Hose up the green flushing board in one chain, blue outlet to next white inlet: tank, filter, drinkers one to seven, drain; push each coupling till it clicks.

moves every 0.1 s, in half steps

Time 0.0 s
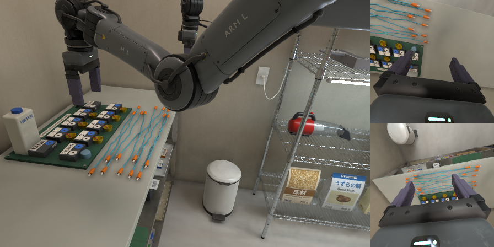C528 R504557492500600500490500401094e562469530 L432565404500600500490500401094e501531351

R500500500500500500460
R500498500500500500460
R500496500500500500460
R500496500
hold
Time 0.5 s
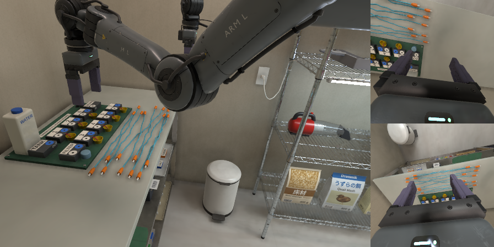C528 R504557492500600500490500401078e563470530 L432565404500600500490500401094e501531351

R500498500500500500460
R500500500500500500460
R500500500500500500471
hold
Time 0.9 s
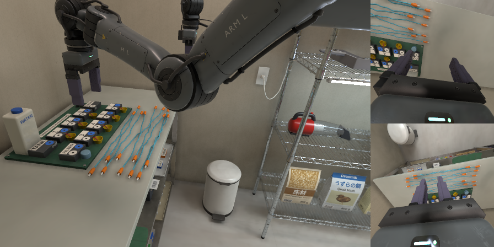C528 R504557492500600500490500401028e563470530 L432565404500600500490500401094e501531351

hold
hold
B499500502
B497498508
B494496515
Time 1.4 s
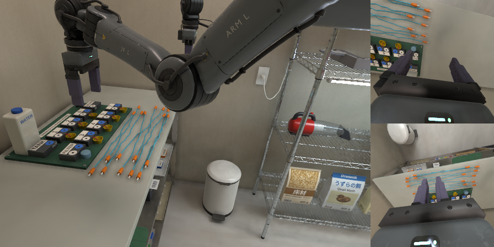C528 R503557492500600500491500400020e562470530 L432565403500600500491500400094e502531351

B491494523
B488492530
B486491537
B484489544
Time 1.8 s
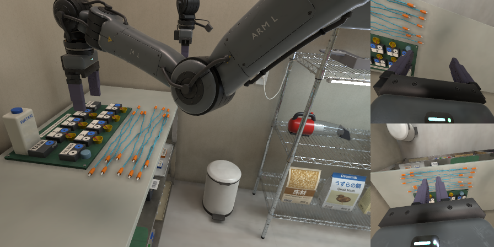C528 R499557489500600500499500400020e554470532 L436565394500600500500500400094e510531348

B481487551
B478485556
B477484562
B475483567
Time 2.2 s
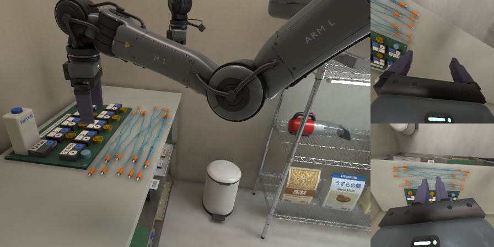C528 R491557482500600500516500401020e538470534 L446565378500600500517500401094e527531345

B474481571
B472480574
B471479577
B471479579
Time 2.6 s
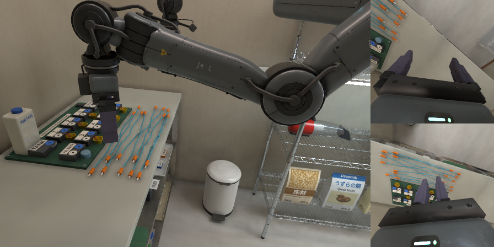C528 R483557471500600500538500408020e517470532 L462565359500600500539500408094e549531346

B470478581
B470478582
B470478582
B470478581
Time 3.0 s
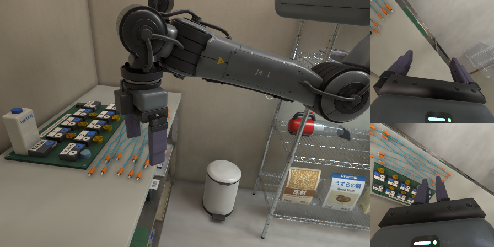C528 R478557459500600500558500418020e495469524 L482565345500600500558500418094e572531352

B470478580
B471479579
B472480576
B473481573
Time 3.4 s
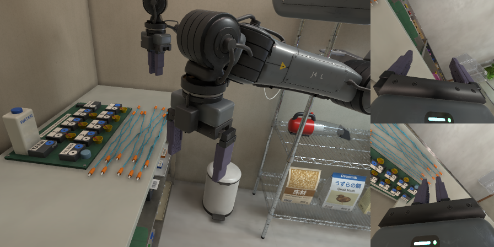C528 R475557444500600500576500435020e476469512 L507565335500600500576500435094e592531364

B475482568
B476483564
B478485558
B480486553
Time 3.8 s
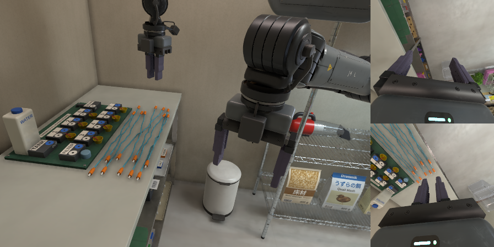C528 R476557431500600500589500454020e463470499 L532565331500600500589500454094e607531377

B482488547
B485490540
B488492533
B490493526
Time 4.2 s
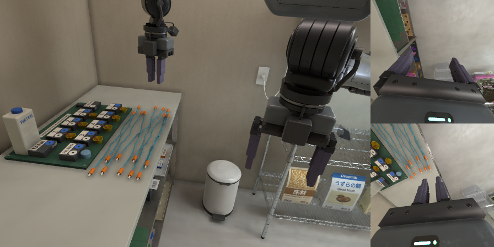C528 R478557424500600500593500464020e457470489 L545565332500600500593500464094e614531386

B492495519
B496497512
hold
hold
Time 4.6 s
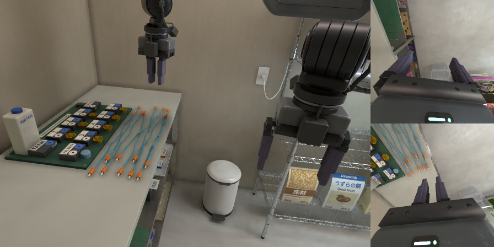C528 R479557421500600500595500469020e455470486 L550565332500600500595500469094e616531389

hold
hold
hold
hold
R500500497
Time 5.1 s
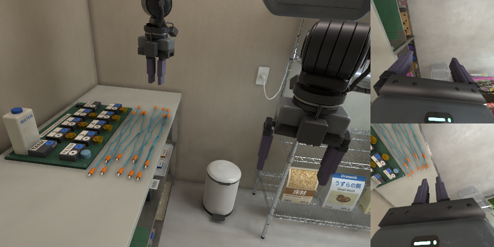C528 R479557421500600500595500469020e455470486 L550565332500600500595500469094e616531389

R499500493497500500500
R497498489494498500500
R497496483492498497500
R496494476489498497500
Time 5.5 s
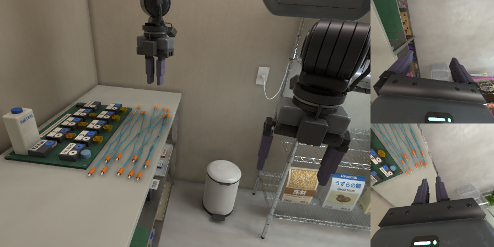C528 R478556418501600496595498470020e455472488 L550565332500600500595500469094e616531389

R493494470487496498500
R491492465484496498500
R488490462482496498500
R485486459479496498500
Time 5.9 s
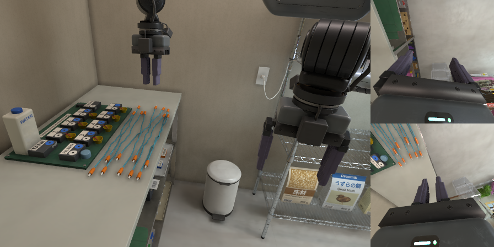C528 R476554410503598483596493474020e457478491 L550565332500600500595500469094e616531389

R481484454475496500500
R475480452473496501500
R471478453473498501500
R464474454472498502500e527558522
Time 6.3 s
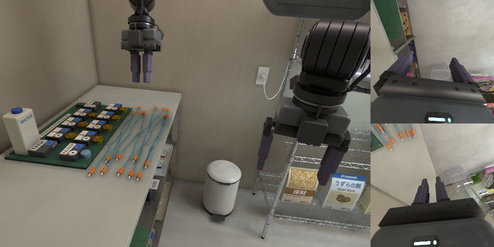C528 R470549399503593463597488478020e461488496 L550565332500600500595500469094e616531389

R460472458469500505500e534566520
R455472463470502507500e535566519
R447472468470502509500e541568516
R440472475470504509500e546572516
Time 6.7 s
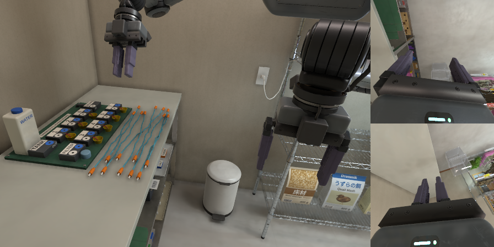C528 R459543391498582443597489480020e468503500 L550565332500600500595500469094e616531389

R435476485472508511500e552574511
R431480495473510512500e558576508
R429488505474512514500e562574504
R428496517477514514500e568574498
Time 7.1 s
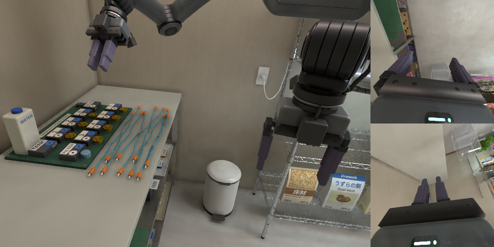C528 R444539391486568428596493475020e480519502 L550565332500600500595500469094e616531389

R427506529480516514500e575574491
R432518539483518511500e579570484
R438534549487520510500e582568479
R444548557491522508500e587564472
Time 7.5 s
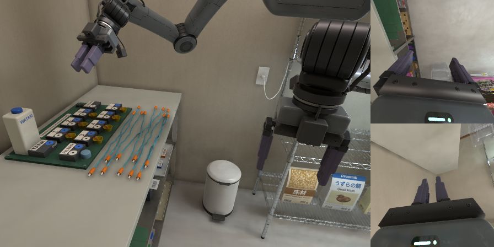C528 R431543399473559424593496464020e497534498 L550565332500600500595500469094e616531389

R452562563493524504500e590560460
R462572562494526500500e590554446
R472584558496528496500e587550429
R477594551494532491500e582544406
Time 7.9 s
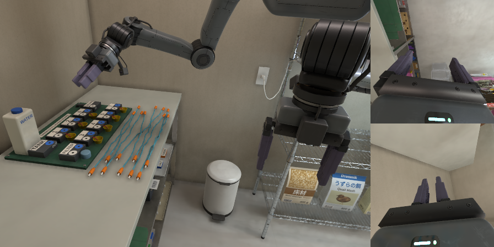C528 R422562414457555429583493445020e516546487 L550565332500600500595500469094e616531389

R480598539493532487500e572534385
R483596525493532484500e554518375
R481592515496534482500e540506378
R481594515497536477500e526496383
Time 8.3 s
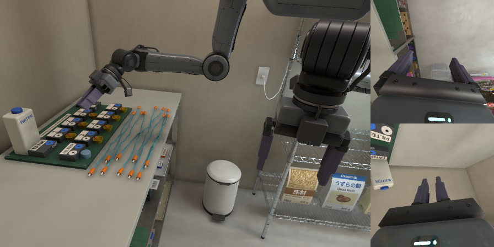C528 R418583419448558438565480427020e529551461 L550565332500600500595500469094e616531389

R480598525496544467500e512486388
R482596537494554456500e497478402
R488584542488560447500e484476421
R495568544482562442500e474478439
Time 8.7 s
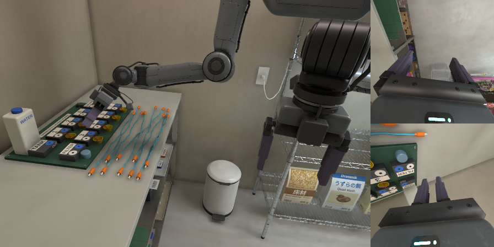C528 R415602426448571452529461412020e529547440 L550565332500600500595500469094e616531389

R501554541480562439500e467480454
R507540535477564439500e464480463
R514530526474562442500e464480471
R518522513471560444500e464480477
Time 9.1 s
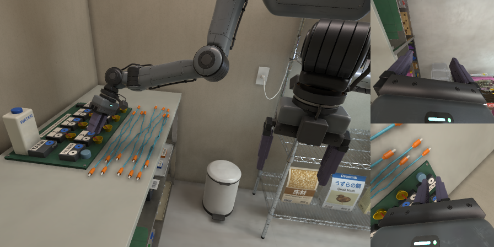C528 R419613433466584457460446426020e521542431 L550565332500600500595500469094e616531389

R521514505471556444500e465480478
R524508493471552447500e468482481
R523502483470548451500e471482484
R524496476470544454500e472482485
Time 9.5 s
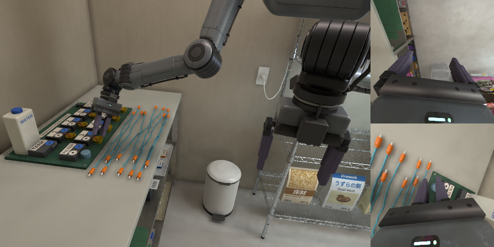C528 R424614430480583448418457462020e514537427 L550565332500600500595500469094e616531389

R522490473472538457500e475482485
R519488471474534461500
R516486468475530466500
R515484469476526467500
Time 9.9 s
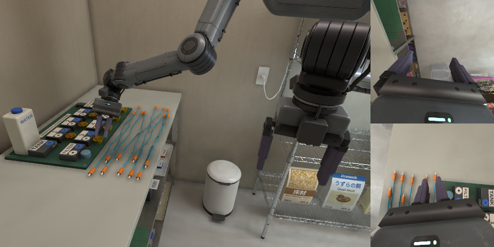C528 R428611424489576435403479492020e509534423 L550565332500600500595500469094e616531389

R510484473478522471500
R507484476482520476500
R507486479486516480500
R504488485489512486500
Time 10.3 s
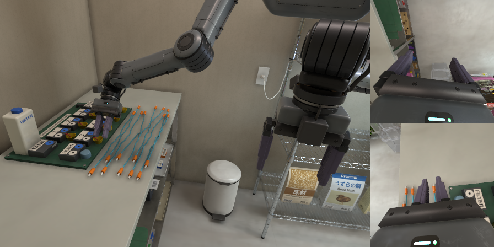C528 R430608419491569428400495507020e506531422 L550565332500600500595500469094e616531389

R502492490492508491500
R502494493494504494500
hold
hold
hold
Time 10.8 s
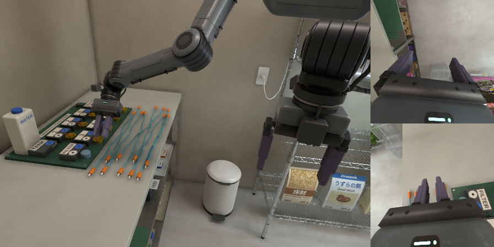C528 R430607417492566425401500511020e505531421 L550565332500600500595500469094e616531389

R500506500e494506503 L500506500e500506500
R500520500e494518503 L500518500e500520500
R499534501e499534501 L500534500e500534500
R500546500e500542500 L501546501e500542500
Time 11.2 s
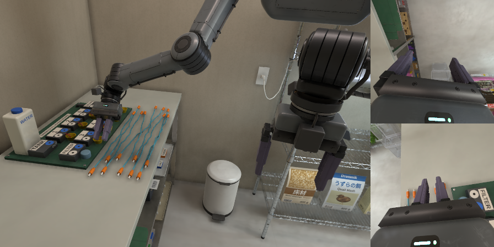C528 R430611418492566425401500511020e504534422 L550569332500600500595500469094e616535389

R500554500e497542503 L500554500e500544503
R500548500e497540503 L500548500e500542503
R500538500e500540500 L500540500e500540500
R501538499e500540500 L500538500e500540500
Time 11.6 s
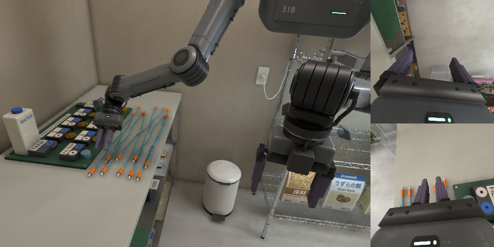C528 R430621418492566425401500511020e504544422 L550579332500600500595500469094e616545390

R501538499e501540499 L500538500e500540500
R500540500e500540500 L500540500e500540500
R500540500e500540500 L500538500e500540500
R500536500e501540499 L500536500e499540499
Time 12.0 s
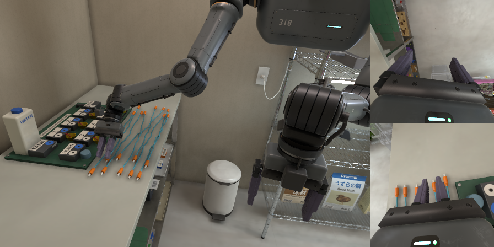C528 R430631417492566425401500511020e504552422 L550589332500600500595500469094e616554390

R500528500e506542497 L500528500e499538496
R500516500e506528497 L500516500e499524496
R500504500
hold
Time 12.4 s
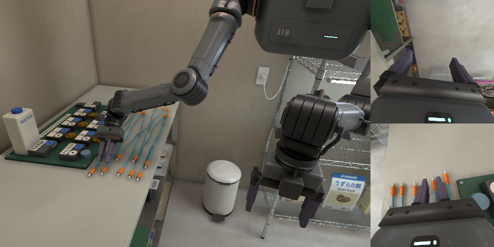C528 R430635418492566425401500511020e505558421 L550593332500600500595500469094e616559389

hold
hold
R500520494 L500500500
R499540490503498500500
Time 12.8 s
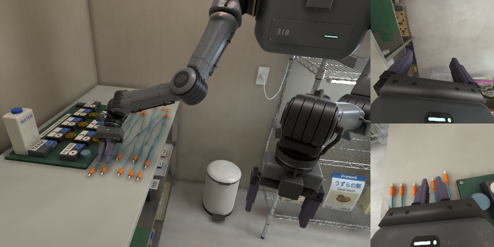C528 R430636417492566425401500511020e504558422 L550593332500600500595500469094e616559389

R499540493
R500532500
R501518501
hold
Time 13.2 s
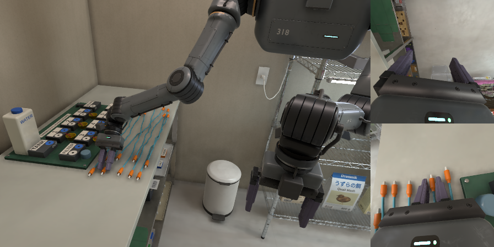C528 R430643416493567426400500510020e501558424 L550592332500600500595500469094e616559389

hold
R500500500500500500479
hold
hold
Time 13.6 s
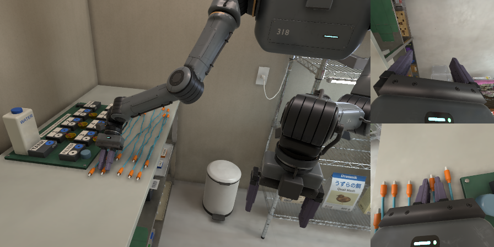C528 R430643416493567426400500510013e501558424 L550592332500600500595500469094e616559389

hold
hold
hold
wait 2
R499476501508494506500
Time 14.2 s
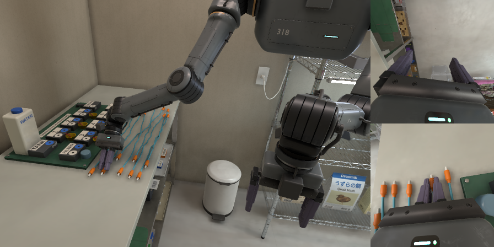C528 R430642416493568427400499509011e501558424 L550593332500600500595500469094e616559389

R496450504521484513500
R489442508535472525500
R480448514543464533500
R473462518549458536500
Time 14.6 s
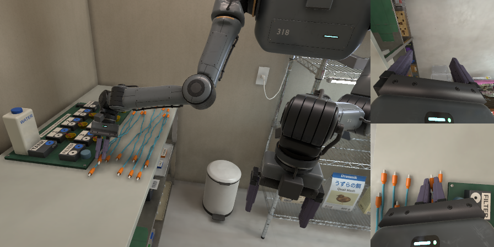C528 R427632418492582443402483489011e513563423 L550592332500600500595500469094e616559389

R470474518550458538500
R467478518550458538500
R466478516550458538500
R464476518549458539500
